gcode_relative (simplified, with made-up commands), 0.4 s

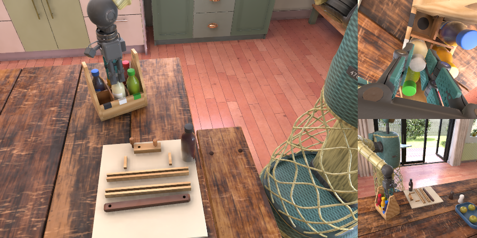R 841 -400 156, 0 0 -100, 8 -100 0, 24. Camera 941 412 741, -27 -65 -71, -92 39 0

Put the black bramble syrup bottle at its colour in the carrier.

G91 G1 X-0.2 Y0.0 Z-1.0 A0.1 B-0.1 C0.0 S47.2
